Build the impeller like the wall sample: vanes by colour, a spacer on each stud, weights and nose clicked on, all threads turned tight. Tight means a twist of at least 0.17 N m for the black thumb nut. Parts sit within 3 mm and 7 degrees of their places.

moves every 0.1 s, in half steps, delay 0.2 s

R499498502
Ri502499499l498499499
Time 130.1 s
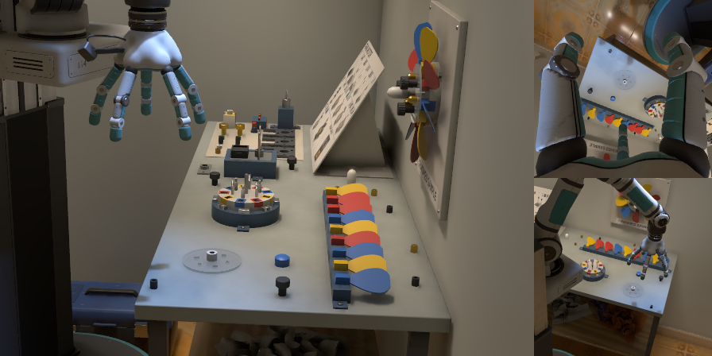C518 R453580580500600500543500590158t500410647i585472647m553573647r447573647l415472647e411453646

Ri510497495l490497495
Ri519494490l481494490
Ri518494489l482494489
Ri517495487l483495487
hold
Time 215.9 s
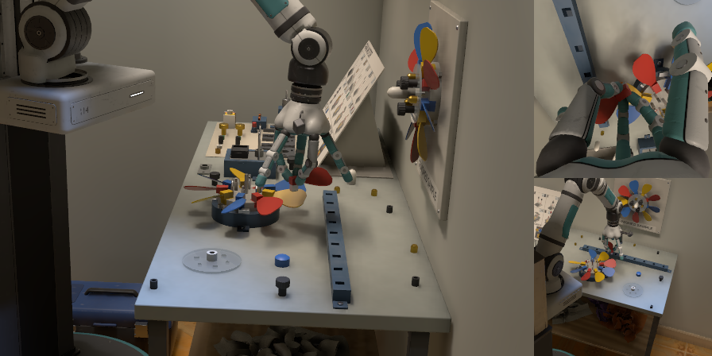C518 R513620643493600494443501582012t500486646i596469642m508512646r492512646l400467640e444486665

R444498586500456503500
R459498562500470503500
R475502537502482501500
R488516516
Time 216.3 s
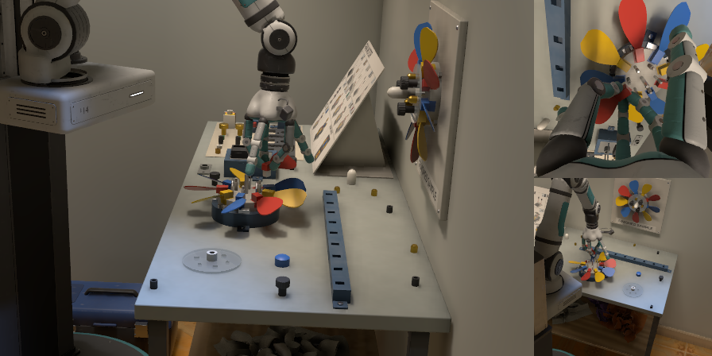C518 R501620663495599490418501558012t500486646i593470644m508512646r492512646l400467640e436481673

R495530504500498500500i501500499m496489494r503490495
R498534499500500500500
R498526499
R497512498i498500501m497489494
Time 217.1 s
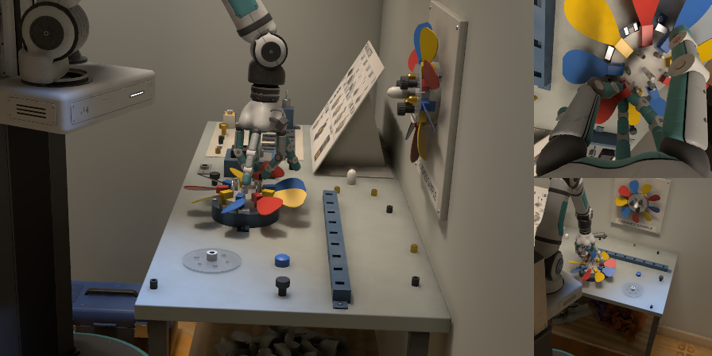C518 R499627666495599490415501553012t500486646i592470644m508511646r492511646l400467640e441483674

hold
R498500499
R500500497
R500502497r502489494
R498504499
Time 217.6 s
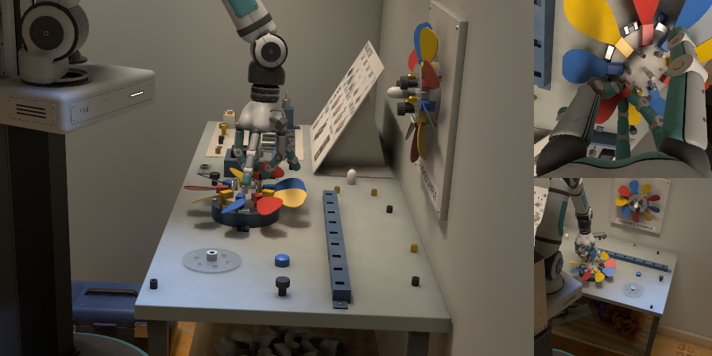C518 R499628666495599490415501553012t500486646i591470645m508511646r492511646l400467640e441484674

R497506500
R497506500
R498506499
R498504499
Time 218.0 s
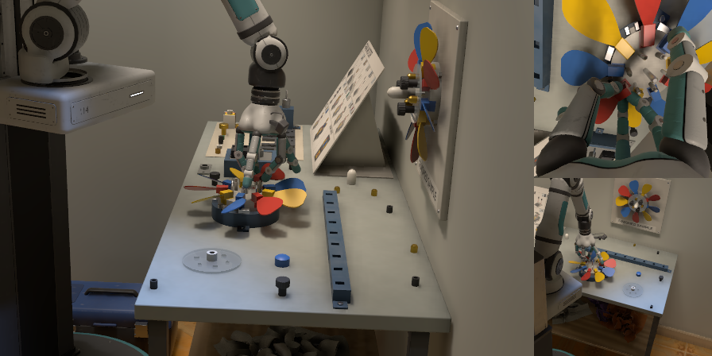C518 R499629666495599490415501553012t500485646i591470645m508511646r492511646l400467640e442484674

R498500499501500498500
hold
hold
hold
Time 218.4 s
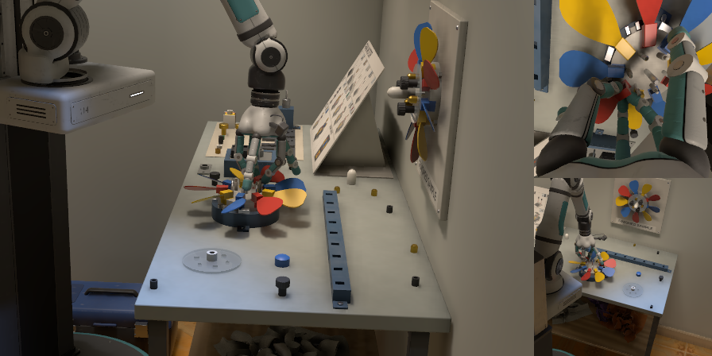C518 R499630666495599491415501553012t500485647i591470645m507511646r492511646l400467640e442485674

R498502499t500507497m499495498r501495498
R498506499t500499500m500499500r500499500
R498506499m500501500r500501500
Rt500500499m501501500r499501500
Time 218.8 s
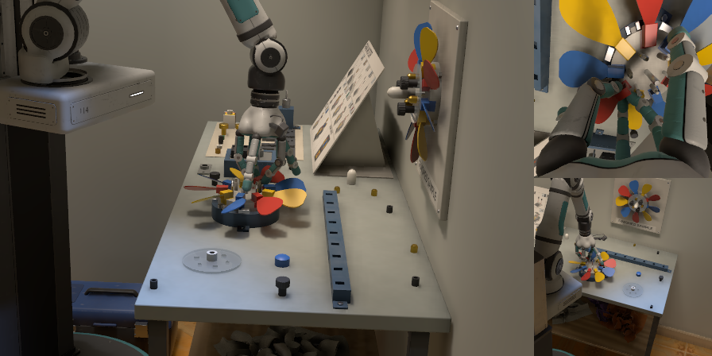C518 R499631666495599491415501553013t500484647i591470645m508511646r492511646l400467640e443485674

Rt500500499
R497494500m501501500r499501500
R497484500t500498500m502503500r498502500
R496474499
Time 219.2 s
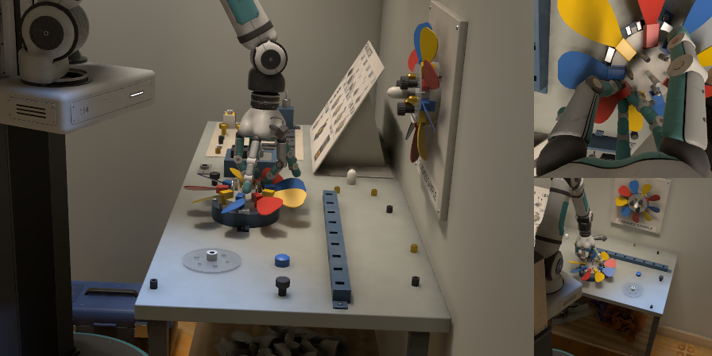C518 R499630666495599491415501553016t500482647i591470645m508513646r491513646l400467640e443485674

R497472498t500499500i504499498m502502500r499501500l498499498
R498476499i512496493l493498495
R498486499i516495489l492498494
Ri513496490r499501501l491497493
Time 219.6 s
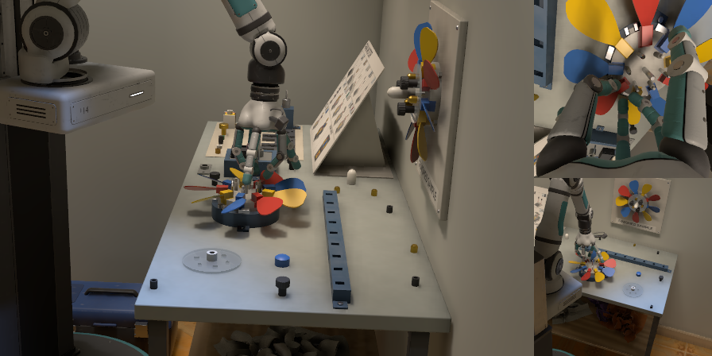C518 R499626666496599491415501553020t500481647i596469642m510515646r490514646l398467638e439483674

Ri507498494l493498494
Ri506498495
R497496500t500498500i506498495m502502500r499502500l497499497
R497486500t500495500i507498494m504504501r497504500
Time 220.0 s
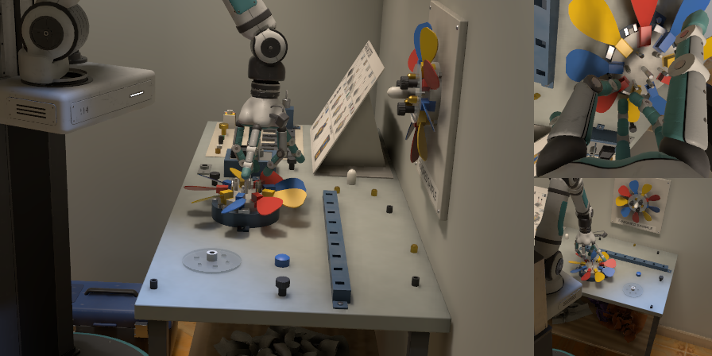C518 R499625666495599491415501553021t500481647i606465635m510515646r489515647l389464631e439482674

R497474498t500492500i504499496m505507501r495507500
R492470487500502500500m504506500l497499497
R484474471500506500500i502499498
R474486444501512498500i502499498
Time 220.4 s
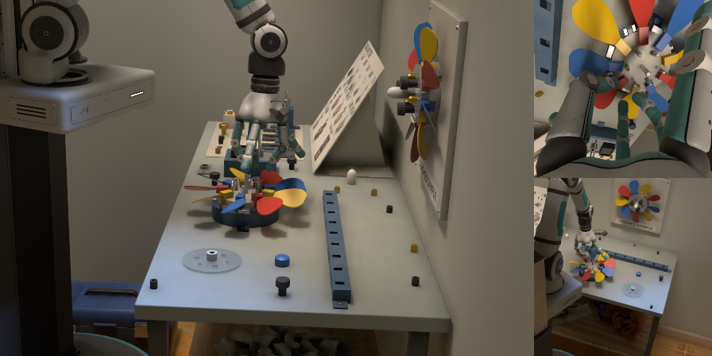C518 R498621665495599491416501553035t500474647i610464632m515521647r485521647l390464631e436480674

R463494418502516497500i504499496
R455498399502520497500i502500498
R451498392501522496500i501500499
R449498388500524497500
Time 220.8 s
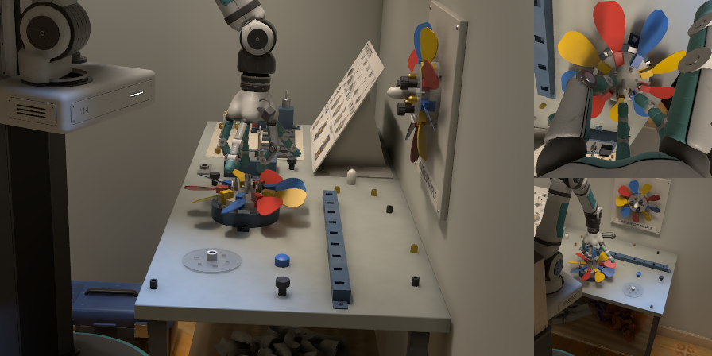C518 R492619649496600493422501563039t500473647i613464629m516522646r484522647l388464630e431478667

R449498388501524498500
R449500388501524498500
R449500388501522498500
R449498388501522498500
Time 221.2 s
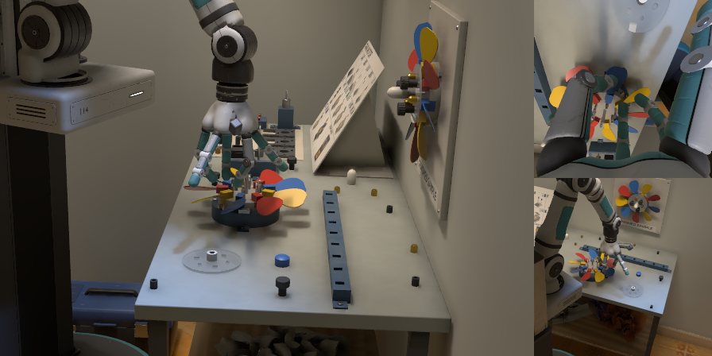C518 R481619625497600495435502576039t500473647i613464629m516522646r484522647l388464630e426478658

R449498388501524498500
R450498389501524498500
R450500389500524497500
R449510388500524497500
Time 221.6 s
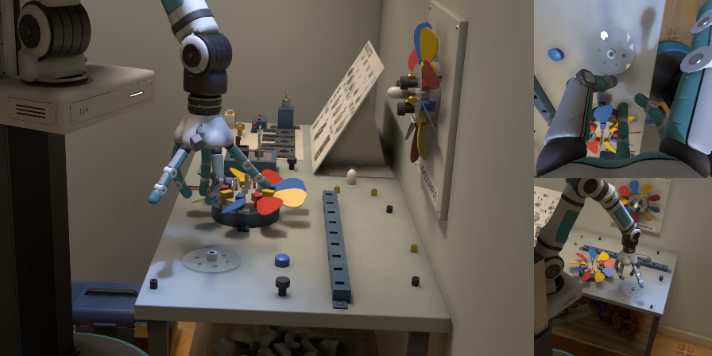C518 R471619600498600498449501586039t500473647i613464629m516522646r484522647l388464630e423480647

R449522390501522498500
R455542397503520500500
R459558410500518500500
R470558436500514500500
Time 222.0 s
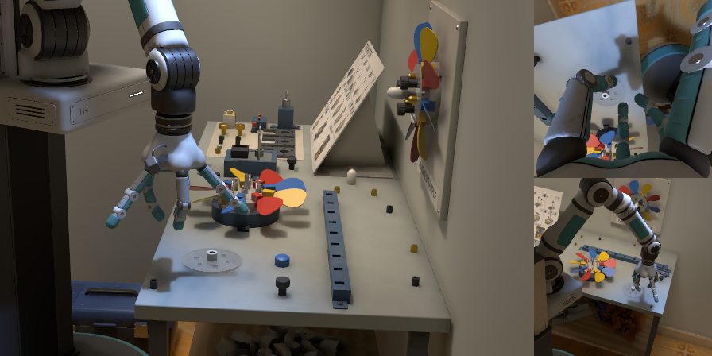C518 R461625577500600500464500593039t500473647i613464629m516522646r484522647l388464630e422486633

R483548463498510499500
R492534484
R498520496
hold
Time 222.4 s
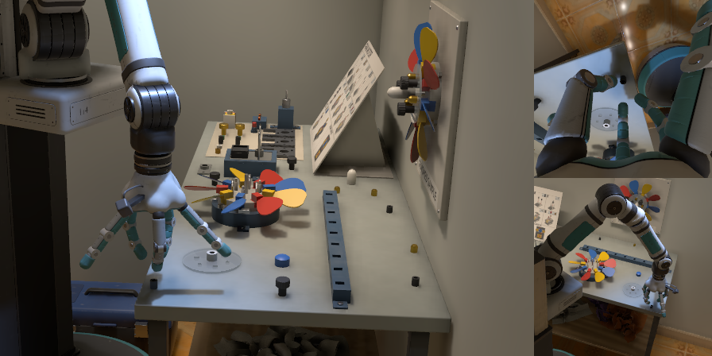C518 R456636566500600500472500596039t500473647i613464629m516522646r484522647l388464630e424494622

R500500503
hold
hold
hold
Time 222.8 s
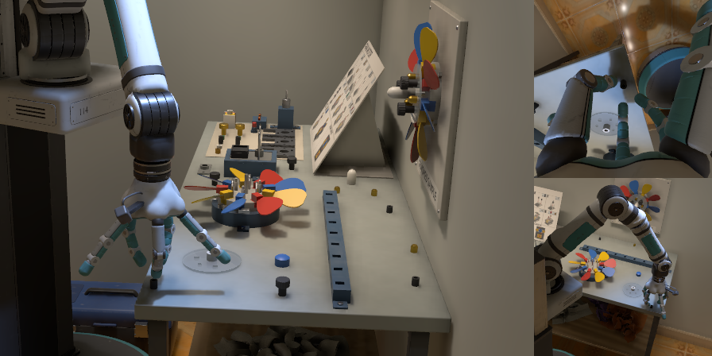C518 R457637567500600500472500596039t500473647i613464629m516522646r484522647l388464630e424495622

hold
hold
R500498503
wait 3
R497504500t500504500m498497500r502497500l499500499
R496512502t500505500m498496500r503496500
R498522503t500505500m497496500r503495500
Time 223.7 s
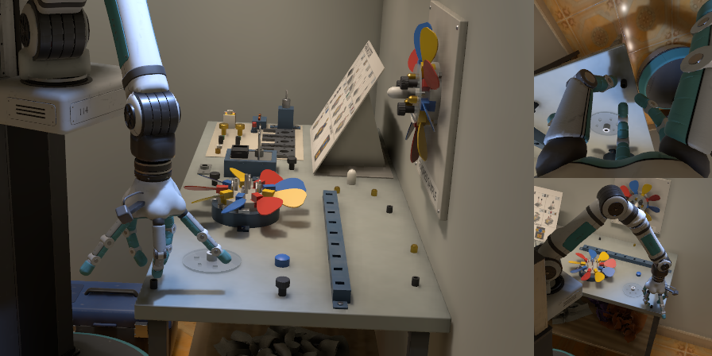C518 R457637567500600500472500596039t500473647i613464629m516522646r484522647l388464630e424495622

R499526502t500505500m497496500r503495500
R499526502t500505500m497496500r503495500
R499520502t500505500m497496500r504495500l498499498
R499512502t500505500m497496500r504495500
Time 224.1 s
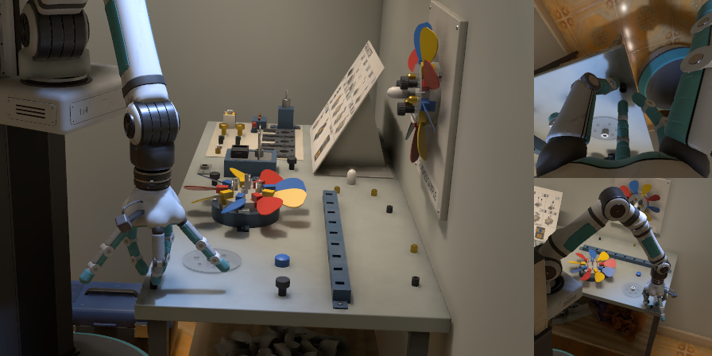C518 R457642567500600500472500596026t500480647i613464629m513518647r488517647l389464631e426498619

Rt500505500m497496500r504495499
Rt500505500m497496500r504495499
Rt500505500m497496500r504495500
Rt500506500m497495500r503496500
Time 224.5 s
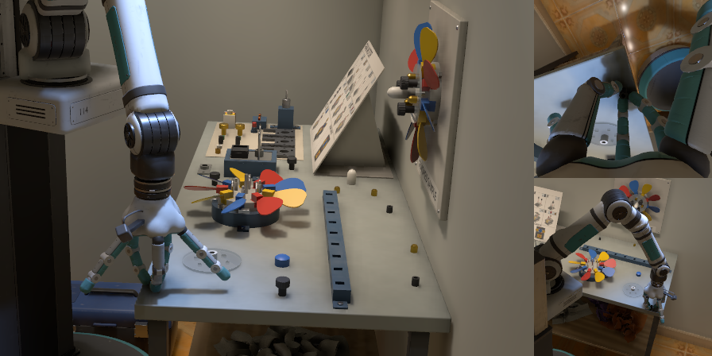C518 R457644567500600500472500596013t500486647i613464629m510513647r492511647l388464630e426499619

Rt500503499m499498499r501498499
R499494502t500506495i497501503m496495496r503495495l501500501
R499474502t500510492i494502505m494492493r506492493l504501504
R500446503t500512493i494502505l507502506
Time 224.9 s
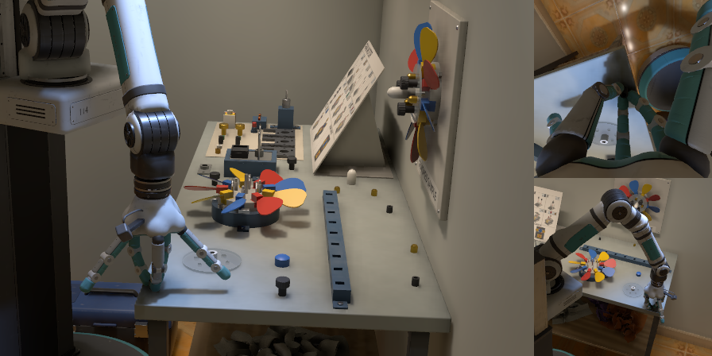C518 R457644567500600500472500596009t500488648i613464629m509511648r493509648l388464630e426499619

R503418512t500511494i494502505l507502506
R509404529500502500500i494502505l506502505
R517418555502504501500i494502505l506502505
R526446579502504501500i494502504
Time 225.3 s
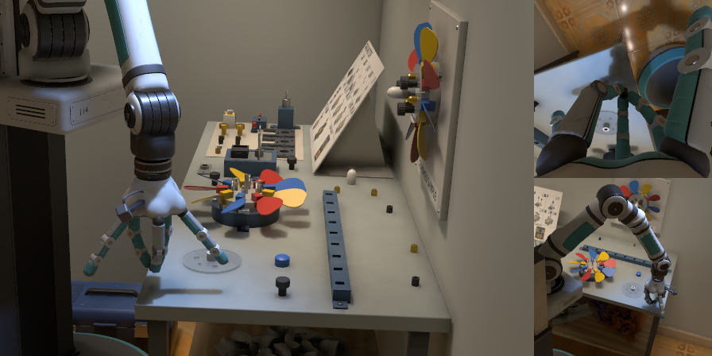C518 R457631569500600500472501596008t500489646i606466635m508511646r494509646l394465636e422489628

R536474596500506500500i493502504
R539492606500506500500i494502504
R537500612500506500500i493502504
R537500612503508500500
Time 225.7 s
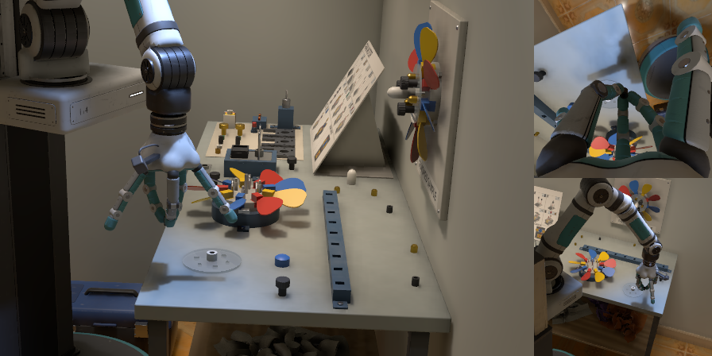C518 R464621586500600499476501597008t500489646i598469641m508511646r494509646l399467639e422482641

R538498610503508500500
R538498610501506498500
R538498610501506498500i498501501l501501501
R538498610501506498500
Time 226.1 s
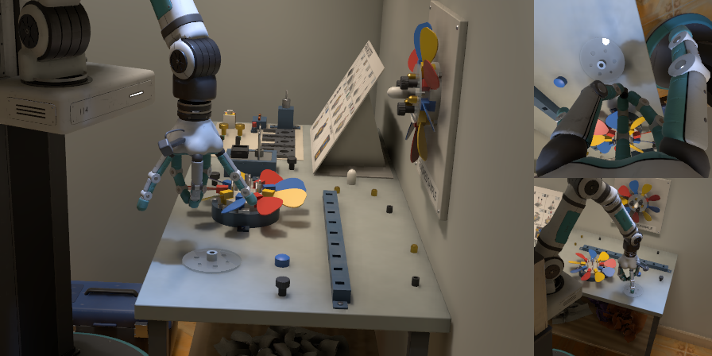C518 R472621611499600500481500598008t500489646i592470644m508511646r494509646l399467639e423478652

R538498610501508498500
R536498609503508500500
R535500601503506500500i498500500m494493495
R530500587501504498500
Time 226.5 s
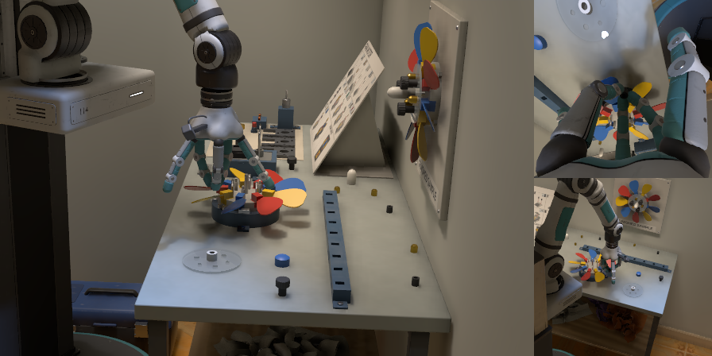C518 R480621635500600499486501599008t500489646i591471645m508511646r494509646l400468640e425477662

R521498563501504498500
R513500537
R506504515
R500508503
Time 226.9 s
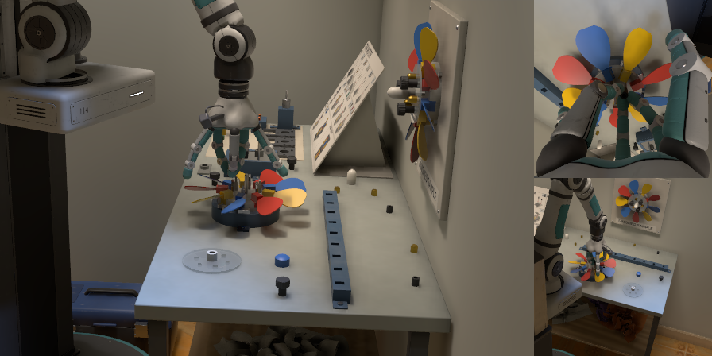C518 R486621652500600499490501599008t500489646i589471645m508511646r494509646l400468640e427477667

R497506500
hold
hold
hold
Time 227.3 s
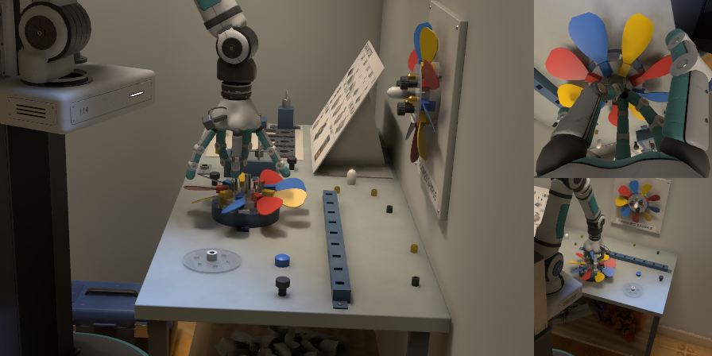C518 R486623653500600500490500599008t500489646i589471645m508511646r494509646l400468640e428477667

hold
R497498498
R496498495
hold
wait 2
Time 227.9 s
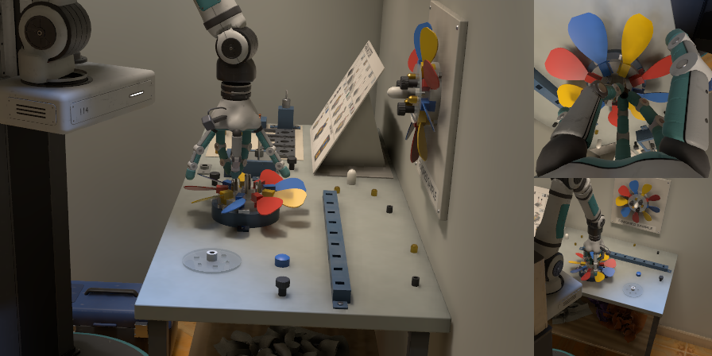C518 R486623653500600500489500599008t500489646i589471645m508511646r494509646l400468640e428477667

hold
R498500499
R498504499
R497506500
R497506500
R498508499
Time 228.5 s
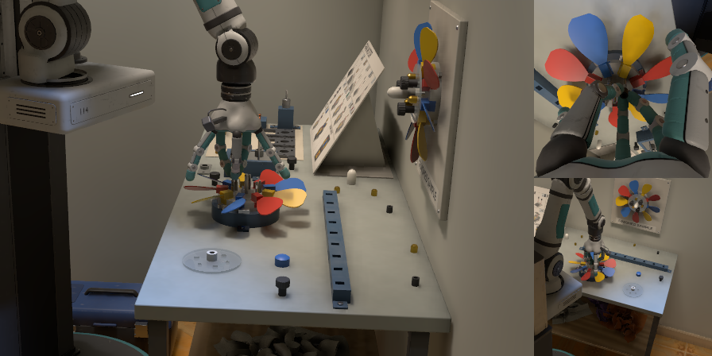C518 R486624653500600500490500599008t500489646i589471645m508511646r494509646l400468640e429478667

R498506499
R498504499
R498502499
hold
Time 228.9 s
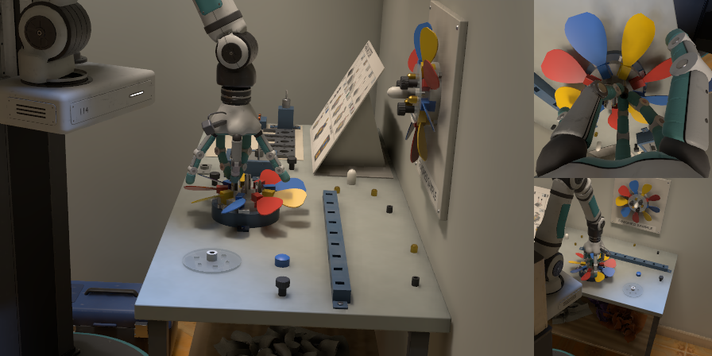C518 R486625653500600500490500599008t500489646i589471645m508511646r494509646l400468640e430478666

hold
R498506499
R498514499
R498516499
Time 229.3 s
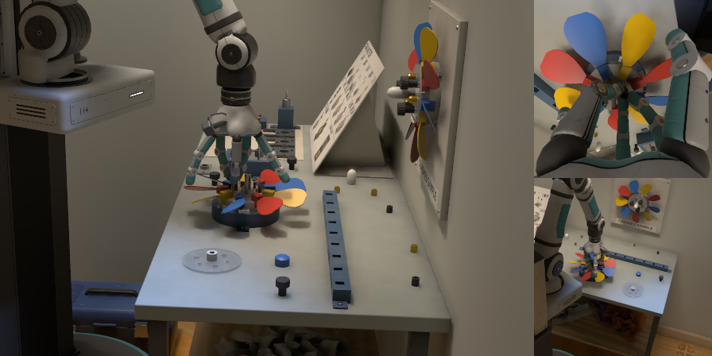C518 R486626653500600500490500599008t500489646i589471645m508511646r494509646l400468640e431479666

R498512499
R498506499
hold
hold
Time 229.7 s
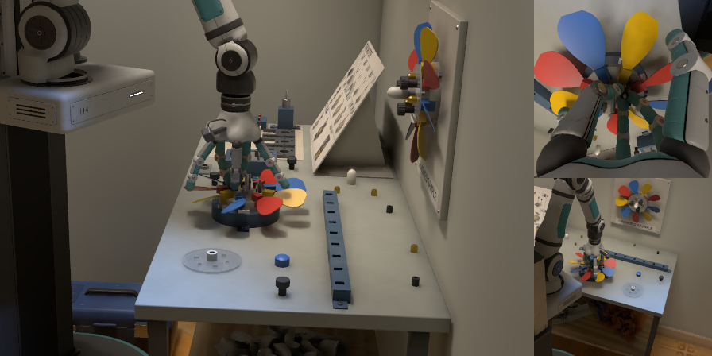C518 R486629653500600500490500599008t500489646i589471645m508511646r494509646l400468640e434480666

Rt500508495m496494496r504494496
Rt500503499m499498499r501498499
Rt500499500m500501500r500501500
hold
Rt500499500m500501500r499500500
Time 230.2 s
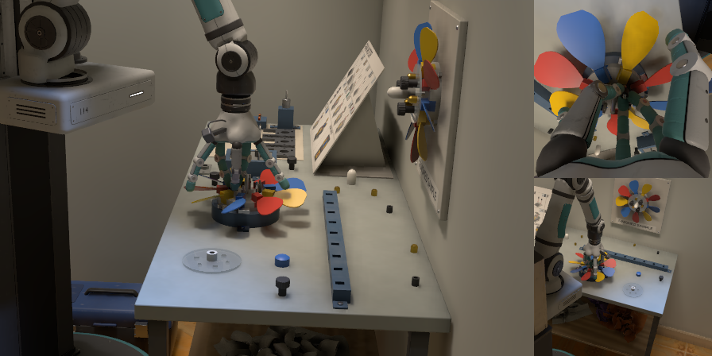C518 R486629653500600500490500599009t500489647i589471645m509512647r494510646l400468640e434480666

Rr499500500
Rt500496500i503499499m502502500r497503500l498499499
Rt500492500i510497495m505506500r496506500l495498496
Rt500490500i513496493m508510500r494508500l495498496
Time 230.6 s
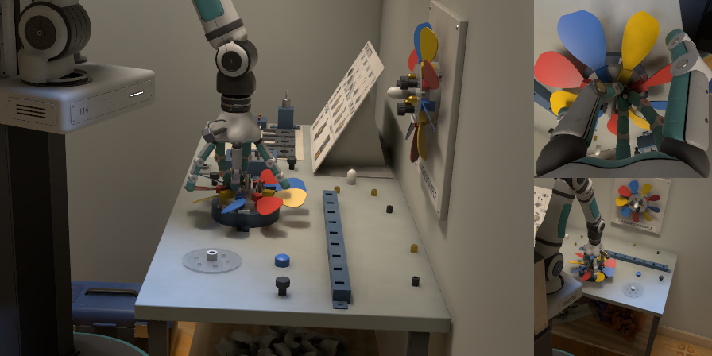C518 R487629653500600500490500599013t500487647i589471645m509513647r492511647l400468640e434480666

Rt500486500i513496492m508511500r493509500l490497492
Rt500487500i512496491m505506500r494508500
Rt500494500i510497492m502503500l494498495
Rt500499500i508498494l496498496
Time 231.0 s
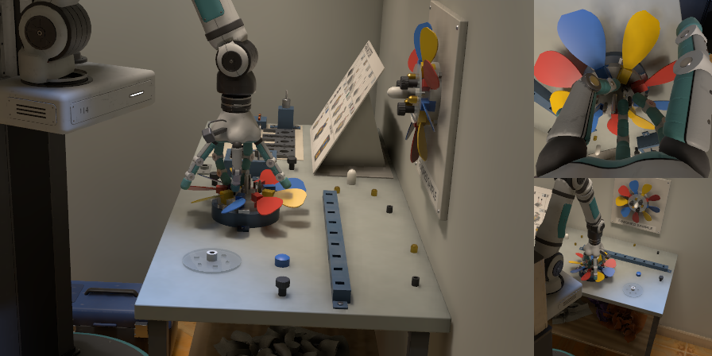C518 R486629653500600500489500599038t500472646i605466636m517523646r485520646l393465635e434480666

Rt500502500l496498496
Ri502499498m499499500
Rr498502501
Rl499500499
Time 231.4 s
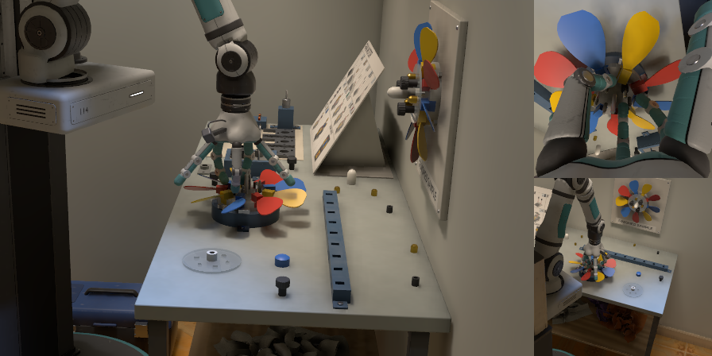C518 R486629653500600500489500599041t500472646i613464630m517524646r485522646l389464631e433480666

R498496499
R498492499r498501501
R497478498r498501501
R496464499r499500500
R497462500r501499499
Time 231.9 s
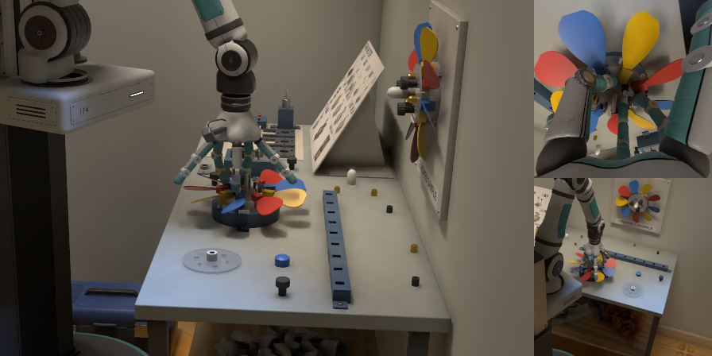C518 R486628653500600500489500599041t500472646i613463629m517523646r483523647l387463629e432479666

R500470500500502500500
R513482502500510500500
R529492504500524500500
R559498511500546500500
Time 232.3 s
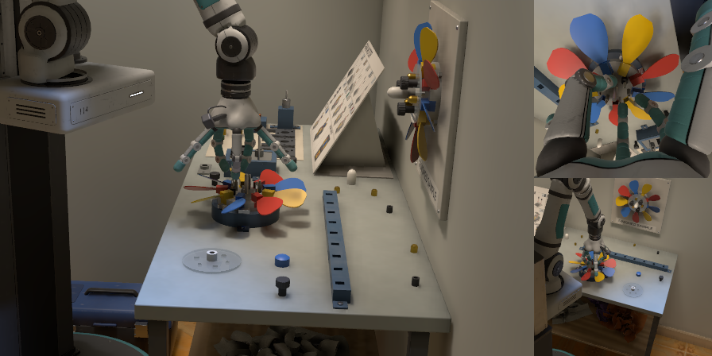C518 R487621653500600500491500600040t500472646i613463629m517523646r483523646l387463629e427477667

R584500517501566498500
R603500522501580496500
R612500523501588496500
R617506524502592494500
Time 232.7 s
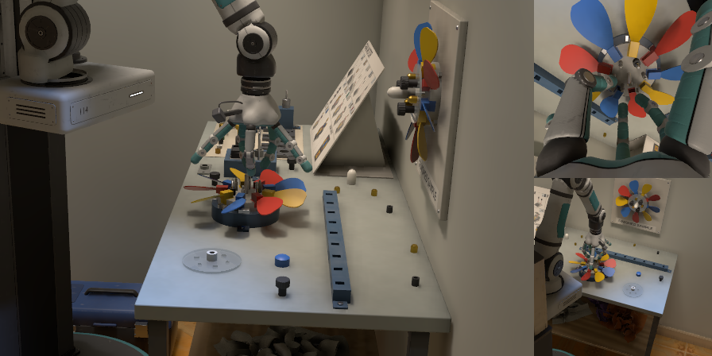C518 R502621656501600500530500595040t500472646i613463629m517523646r484523646l387463629e437482668

R618518522504592495500
R617534524504592495500
R617546524504590495500
R608542523504584495500
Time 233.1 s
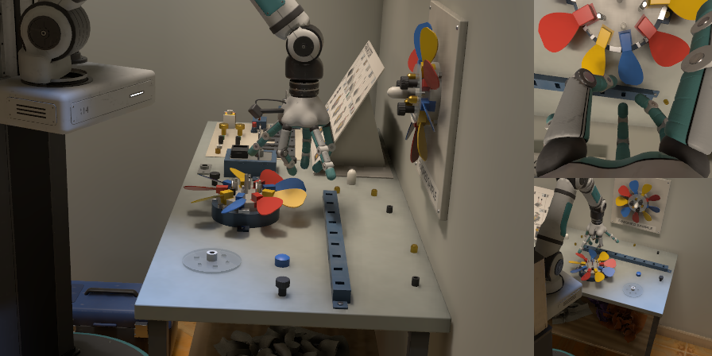C518 R531625662503600499588498548040t500472646i613463629m517523646r484523646l387463629e454494670

R594530517504576495500
R568512513502556494500
R543502509502534494500
R529506504502516494500
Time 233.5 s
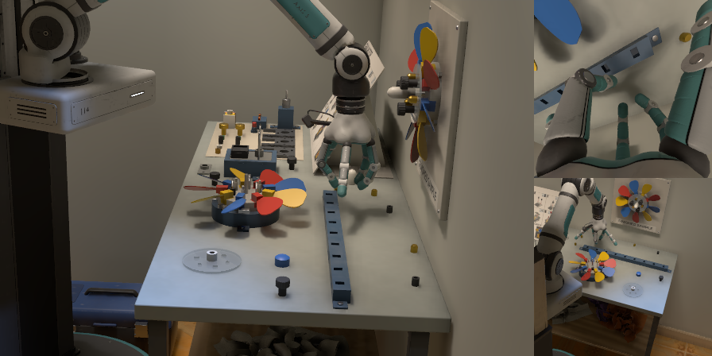C518 R550632666504600499600496499040t500472646i613463629m517523646r484523646l387463629e466508672

R526518502500504493500
R527522500499500492500
R524520501499500492500
R517514500
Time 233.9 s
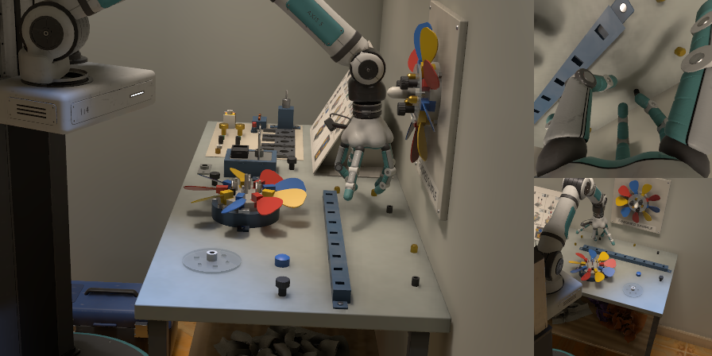C518 R557635668508600499599492488040t500472646i613463629m517523646r484523646l387463629e469513672

R510508500500498497500
R504502501500498497500
hold
hold
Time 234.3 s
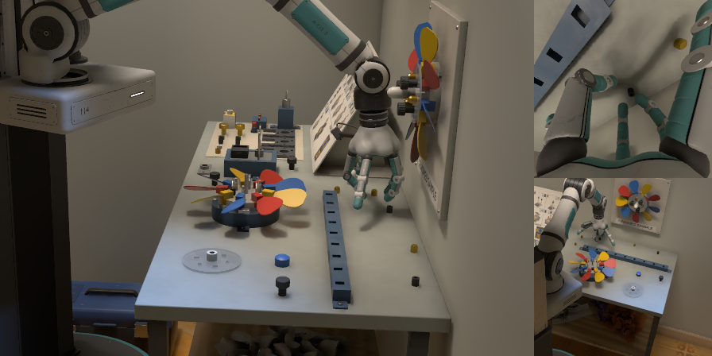C518 R561638668512599498599488489040t500472646i613463629m517523646r484523646l387463629e471516672

hold
Rt500504501
Rt500505500
Rt500505500
Rt500505500
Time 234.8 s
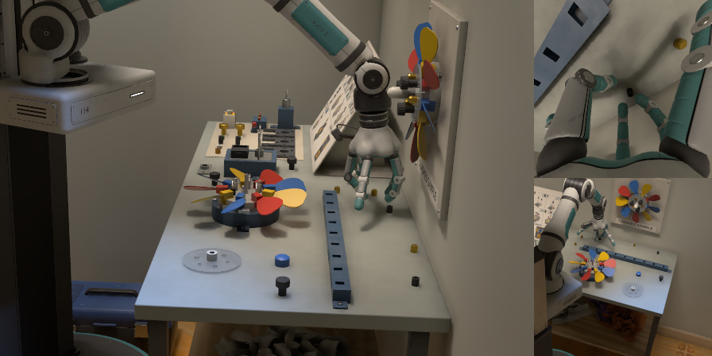C518 R562638668512599498599488489039t500474647i613463629m517523646r484523646l387463629e471516672

Rt500505500
Rt500505499
Rt500505499
Rt500505499
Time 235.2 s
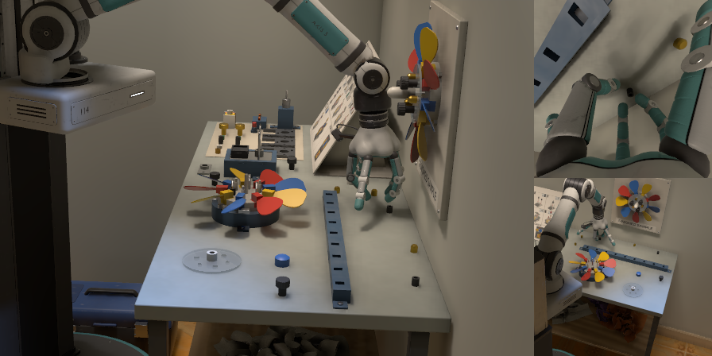C518 R561638668512599498599488489034t500481646i613463629m517523646r484523646l387463629e471516672

Rt500505499
Rt500506499
Rt500506498
Rt500507497
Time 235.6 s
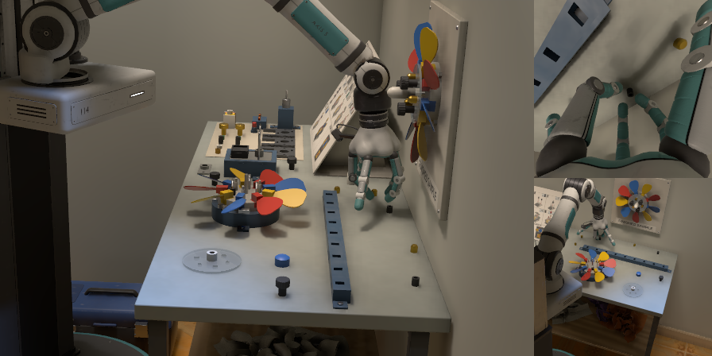C518 R561638668512599498599488489030t500487645i613463629m517523646r484523646l387463629e471516672

Rt500506497
R498502499t500506497
R501506498t500506498
R504514498t500506498
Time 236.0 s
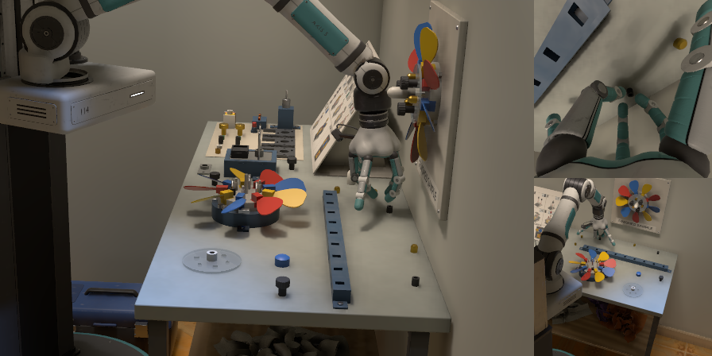C518 R562638668512599498599488489024t500496642i613463629m517523646r484523646l387463629e471516672

R504520498t500506497
R503520500t500507496
R503516500
R501510498
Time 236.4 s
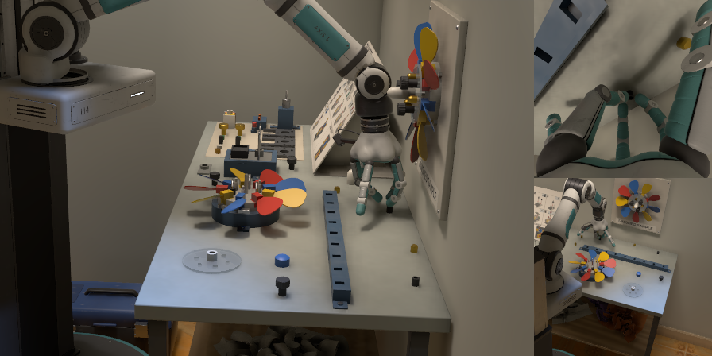C518 R563642668512599498599488489024t500503639i613463629m517523646r484523646l387463629e473520672

R498506499
R498500499
hold
hold
